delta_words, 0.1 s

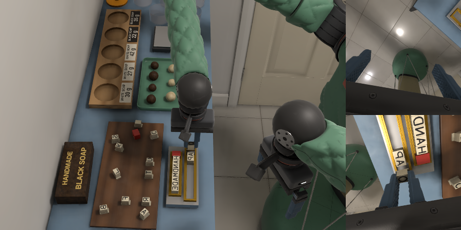R 59 973 743, 0 100 0, -100 0 3, 17. L 221 787 481, 0 100 0, -36 0 93, 110. Camera 1038, 1 76 66, 100 -1 0

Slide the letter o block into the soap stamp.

R down 2 close 17 L right 0 tipaway 0
